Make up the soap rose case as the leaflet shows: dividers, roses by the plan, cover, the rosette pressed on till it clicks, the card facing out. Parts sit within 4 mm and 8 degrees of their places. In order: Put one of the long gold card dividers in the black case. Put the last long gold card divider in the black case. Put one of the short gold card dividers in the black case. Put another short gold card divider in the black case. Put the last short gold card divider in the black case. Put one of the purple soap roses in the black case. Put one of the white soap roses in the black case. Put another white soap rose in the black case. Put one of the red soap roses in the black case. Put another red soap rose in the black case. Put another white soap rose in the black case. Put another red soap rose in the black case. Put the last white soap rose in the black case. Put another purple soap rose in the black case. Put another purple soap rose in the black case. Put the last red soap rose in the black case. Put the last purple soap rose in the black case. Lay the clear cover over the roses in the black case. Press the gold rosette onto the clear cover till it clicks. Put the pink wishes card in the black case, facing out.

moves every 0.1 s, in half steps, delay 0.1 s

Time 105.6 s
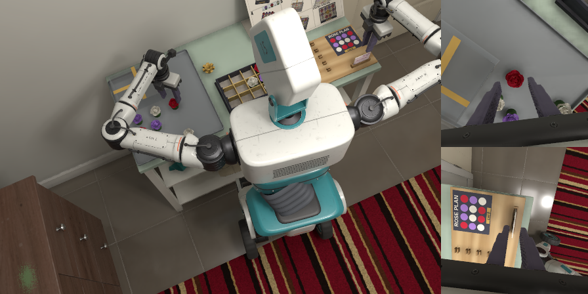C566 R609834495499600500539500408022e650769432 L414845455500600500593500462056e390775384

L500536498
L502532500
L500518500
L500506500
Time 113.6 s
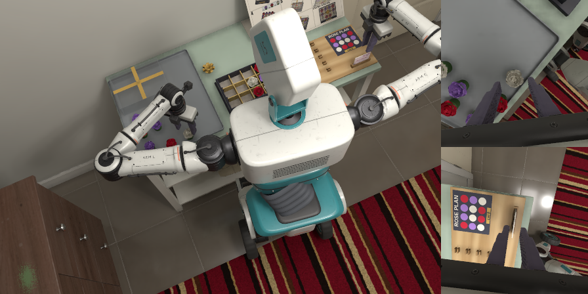C566 R609834495499600500539500408022e650769432 L431846419500600500593500463056e388775358

L498534500
L500530500
L500518500
hold
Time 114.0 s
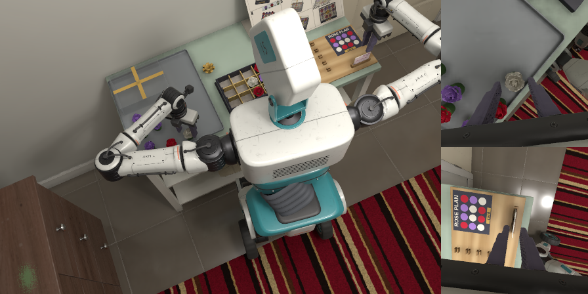C566 R609834495499600500539500408022e650769432 L431852419500600500593500463056e388776358

hold
L500500500500500500480
hold
hold
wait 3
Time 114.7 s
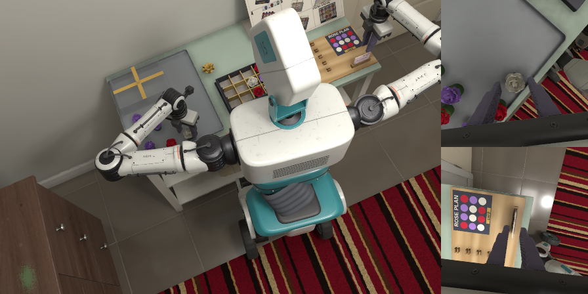C566 R609834495499600500539500408022e650769432 L431853419500600500593500463053e388776358

hold
hold
L500482500
L502460500
L508442505
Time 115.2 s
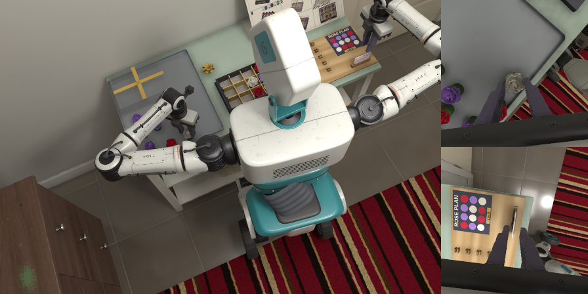C566 R609834495500600500539500408022e650769432 L431851419500600500593500463040e388776358

Re500500498 L516432516e499480528
L538432537
L558440555
L571460566
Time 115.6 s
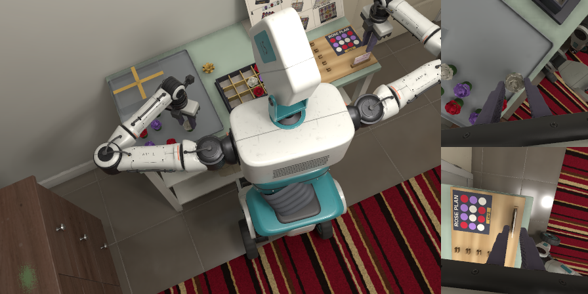C566 R609834495500600500539500408022e650769432 L437836425500600500593500463040e388771371

L577474571
L580486573e535480619
L580492575e544478610
L580498575
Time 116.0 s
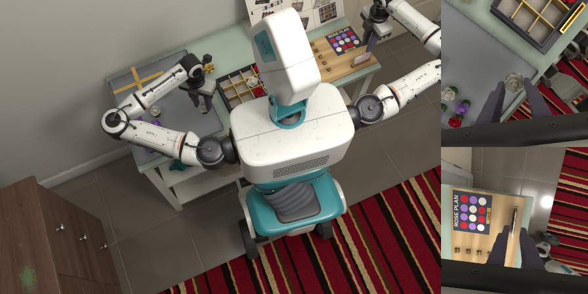C566 R609834495500600500539500408022e650769432 L452831438500600499593500463040e393767392

L580502575
L580504575
L578508575
L574512573
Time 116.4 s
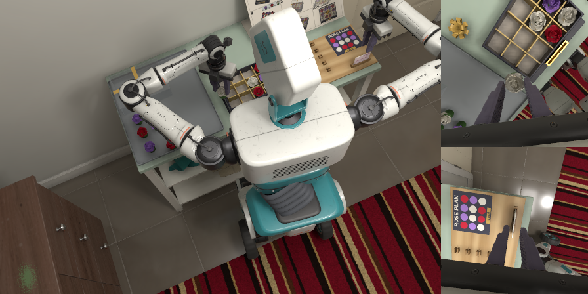C566 R609834495500600500539500408022e650769432 L469831454500600499593500463040e406765414

L567516566
L547522548e550502540
L527524527504500500500e528506521
L511514513e509506507
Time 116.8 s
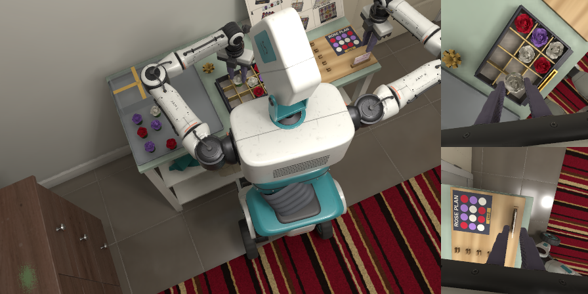C566 R609834495500600500539500408022e650769432 L484834468500600499593500463040e421766427

hold
hold
hold
L498514500
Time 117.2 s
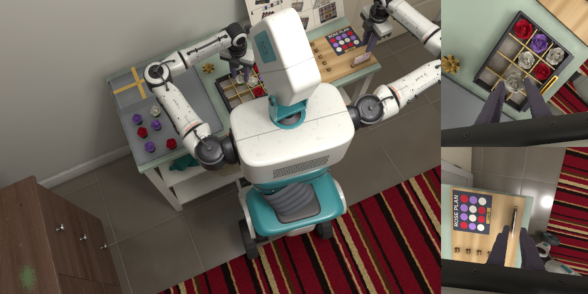C566 R609834495500600500539500408022e650769432 L485836469500600500593501463040e422767428

L498530498
L500542498
L500544500
L500544500
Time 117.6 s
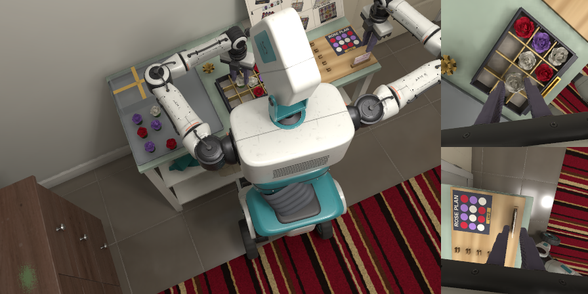C566 R609834495499600500539500408022e650769432 L485841469500600500593501463040e422770429

L500542500
L500530500
L500516500
L500508500
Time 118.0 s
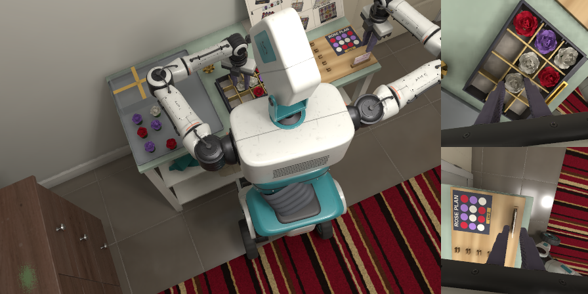C566 R609834495499600500539500408022e650769432 L485850469500600500593500463040e422774429

hold
hold
L500502500498500500514
L500502500498500500506
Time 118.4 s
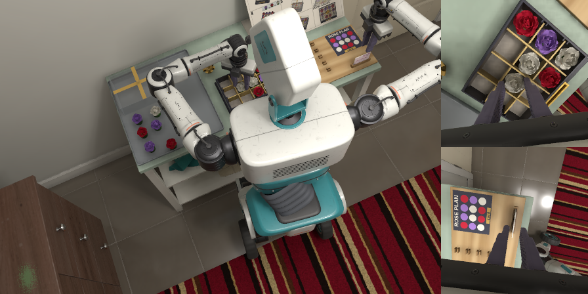C566 R609834495499600500539500408022e650769432 L485851469500600500593500463040e422775429

hold
hold
L500488500
L500468500
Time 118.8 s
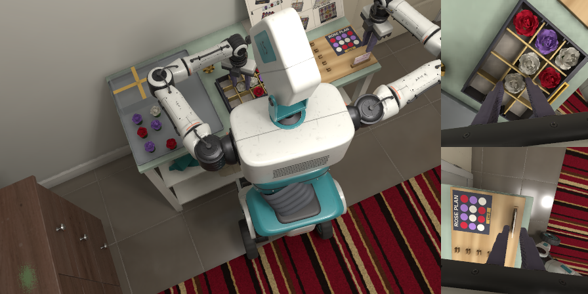C566 R609834495499600500539500408022e650769432 L485851469500600499593500463046e422775429

L487452490e483472488
L465442472e461462469
L443448451500500500510
L427470437
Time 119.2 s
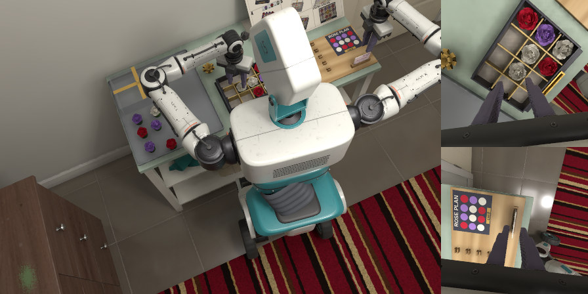C566 R609834495499600500539500408022e650769432 L480840465500600500593500463046e418769426

L419486431
L416496428
L416500428
L416500428
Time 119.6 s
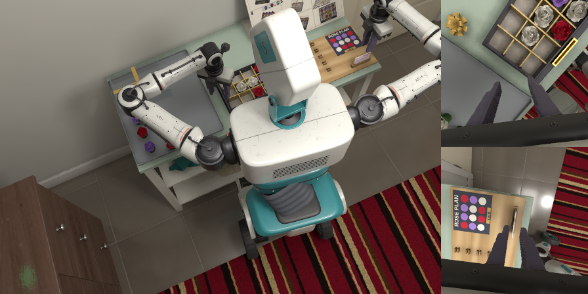C566 R609834495499600500539500408022e650770432 L462837450500600500593500463056e402768409

L416502426e448500389
L416502426
L418502428
L416504428
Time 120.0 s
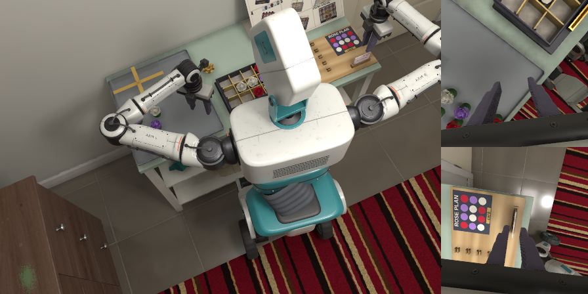C566 R609834495499600500539500408022e650770432 L442838433500600500593500463056e389770378

L416506428
L418510428
L419516431
L423522435
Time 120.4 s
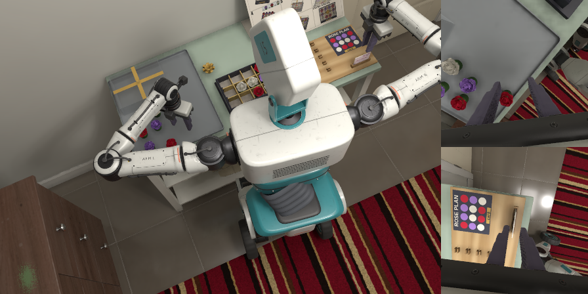C566 R609834495499600500539500408022e650770432 L426839419500600500593500463056e388773357

L439526449
L463528468
L483522486
L492510495
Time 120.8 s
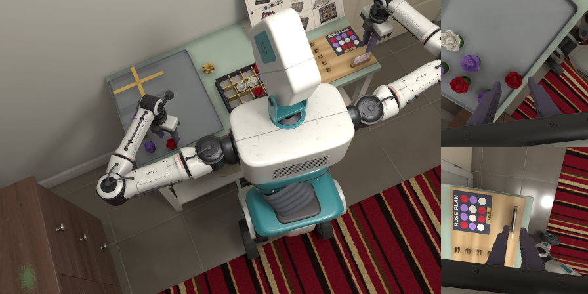C566 R609834495499600500539500408022e650770432 L414845409500600500593500463056e392775338

L498502500
hold
hold
L500514498
L500530498502500498500
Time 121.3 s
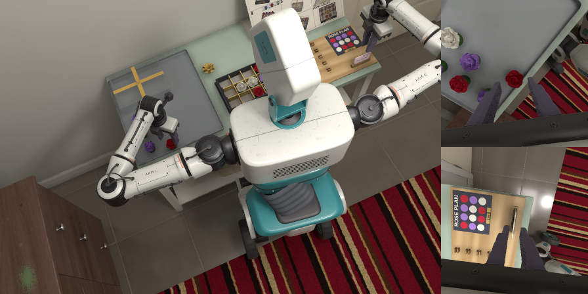C566 R609834495499600500539500408022e650770432 L414846409500600500593500463056e392775338

L500536498
L498530498
L500518500
hold
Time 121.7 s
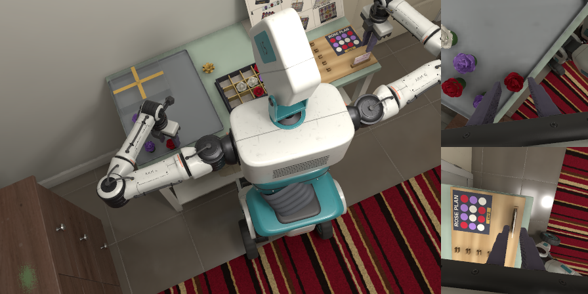C566 R609834495499600500539500408022e650770432 L414852409501600500593500463056e393775337

hold
L500498500500500500480
hold
L500500500
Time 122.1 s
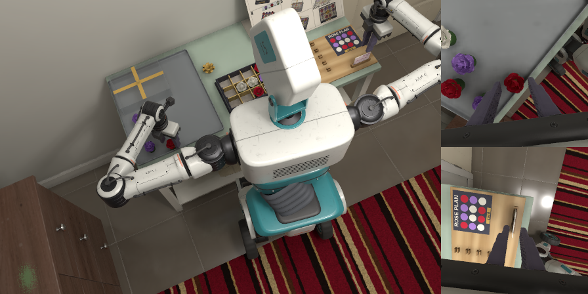C566 R609834495499600500539500408022e650770432 L414853409500600500593500463056e393775337

hold
hold
hold
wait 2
L500482500
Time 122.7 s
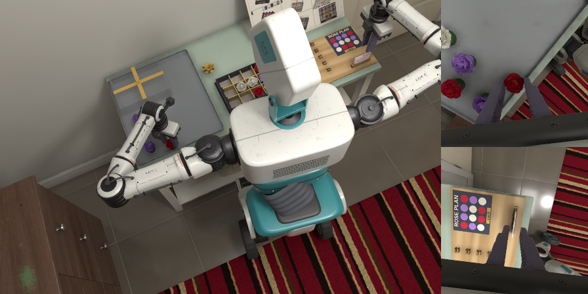C566 R609834495499600500539500408022e650770432 L414853409500600500593500463040e393775337

L502462500500500502500
L509440507
L523426515
L543428527
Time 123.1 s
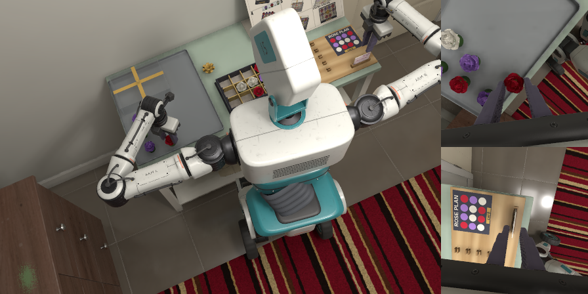C566 R609834495500600500539500408022e650770432 L416841410499600501593501463040e392775339

L564440541
L577458549
Re498500500 L583472554e485476615
L585482554e495472616
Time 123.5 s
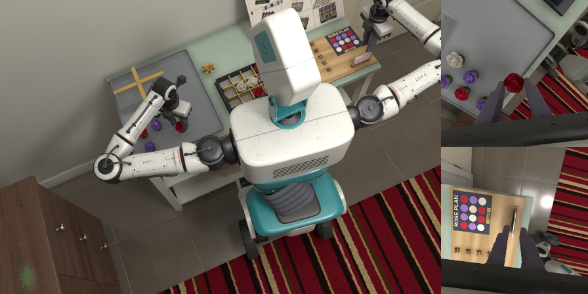C566 R609834495500600500539500408022e650770432 L430831419499600500593501463040e388773354

L584486556500500498500e507474619
L586492556e517478619
L586496556e527480616
L586500556e536484611
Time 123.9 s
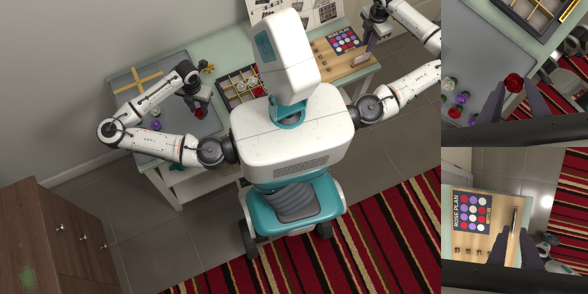C566 R609834495500600500539500408022e650770432 L451829432499600500593501463040e392766387

L586502556e546482606
L586504556
L586504556
L584508556
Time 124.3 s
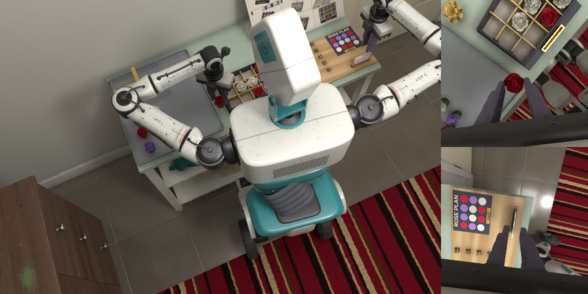C566 R609834495500600500539500408022e650770432 L470829444499600499593500463040e404763410

L582510556
L579516551
L569522546
L547526531e542508535
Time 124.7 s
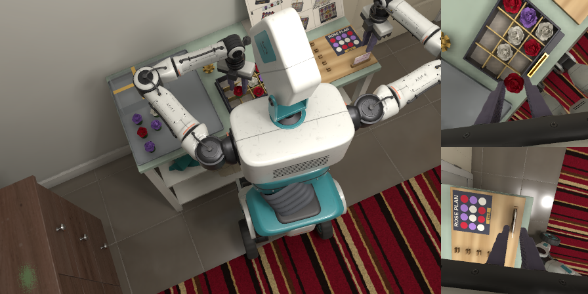C566 R609834495500600500539500408022e650770432 L485832454499600499593500463040e415764423

L524526517e520508516
L509516507e506504505
hold
hold
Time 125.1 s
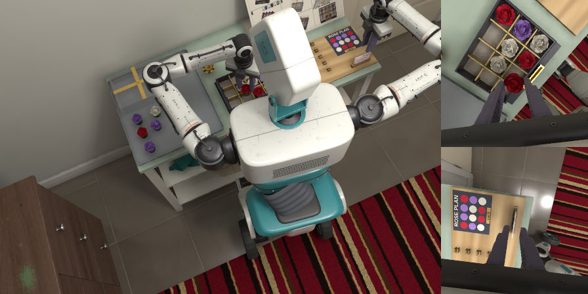C566 R609834495500600500539500408022e650770432 L490836458500600500593500463040e421766428

hold
L498514500
L498528500
L500540500
L500544500
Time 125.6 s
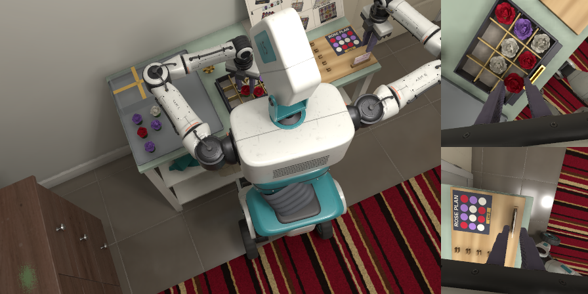C566 R609834495499600500539500408022e650770432 L490839457500600500593500463040e421767428

L500544498
L500540500
L500528500
L500518500
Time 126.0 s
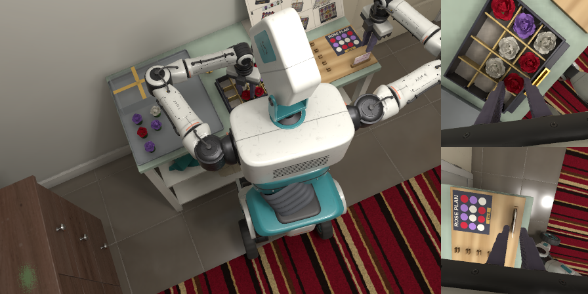C566 R609834495499600500539500408022e650770432 L490850457500600500593500463040e421773428

hold
hold
L500500500500500500514
L500500500500500500506
hold
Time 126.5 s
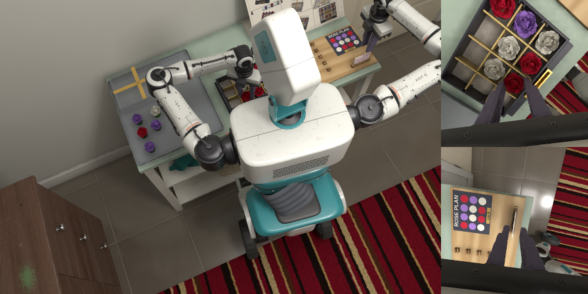C566 R609834495499600500539500408022e650770432 L490851457500600500593500463040e421773428

hold
L500498500
L500480500
L494460499
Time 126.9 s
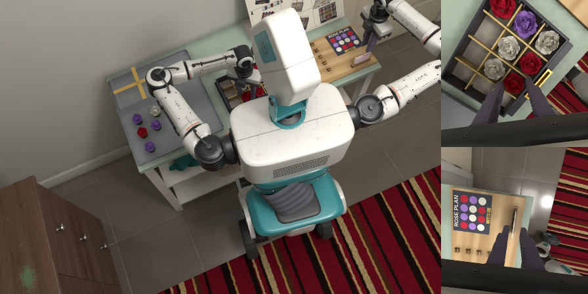C566 R609834495499600500539500408022e650770432 L490851457500600500593500463046e421773428

L464452496
L430454492498500500510
L407468489e434482440
L395486486e430488428
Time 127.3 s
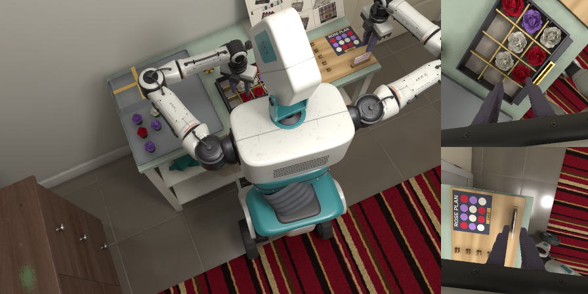C566 R609834495499600500539500408022e650769432 L480840456500600500593500463046e411768420

L391496486
L389500485
L391498488500500502500
L391500488
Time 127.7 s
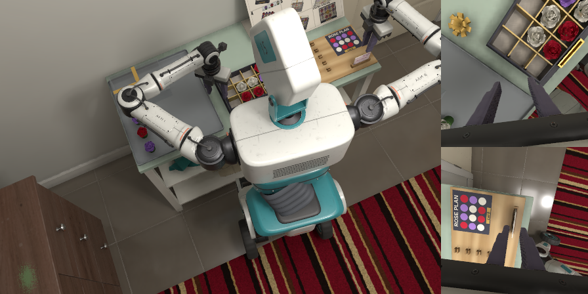C566 R609834495499600500539500408022e650770432 L456839454501600500593499463056e398769402

L389502487
L389502487e472502428
L391502488e477502433
L391502488e483502438
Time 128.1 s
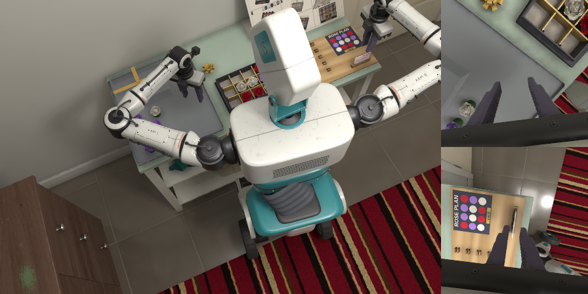C566 R609834495499600500539500408022e650770432 L435840451500600500593500463056e392770389

L389504487
L391508488
L397512488
L405516489
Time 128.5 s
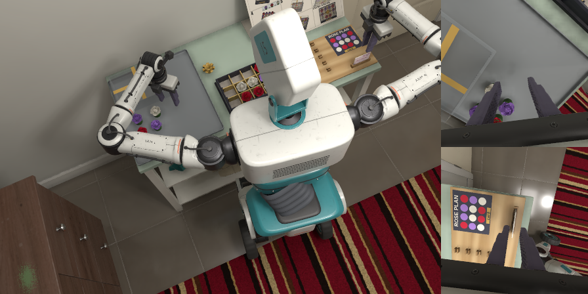C566 R609834495499600500539500408022e650770432 L411840449500600500593499463056e389771377

L430520492
L460522496
L484514498
hold
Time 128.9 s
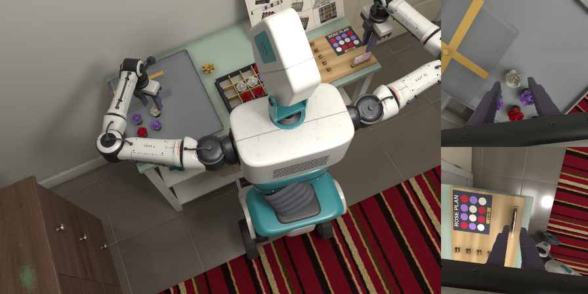C566 R609834495499600500539500408022e650770432 L395845447500600500593499463056e388773372

L500500500
hold
L500504500
L502516498
L502530498
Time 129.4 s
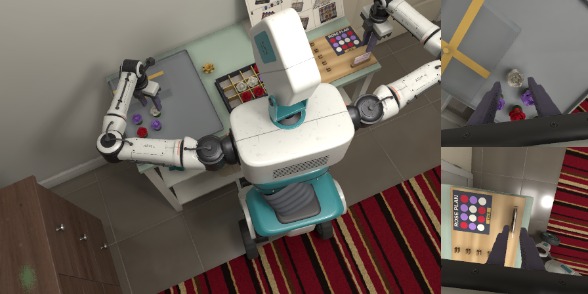C566 R609834495499600500539500408022e650770432 L395845447500600500593500463056e388773372

L502534498
L500530500
L500518500
L500506500
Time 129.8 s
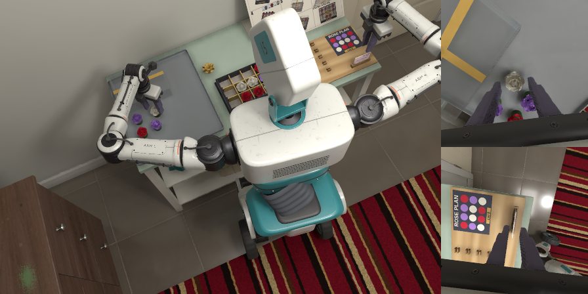C566 R609834495500600500539500408022e650770432 L395853446500600499593500463056e388775373

hold
L500500500502500500480
hold
hold
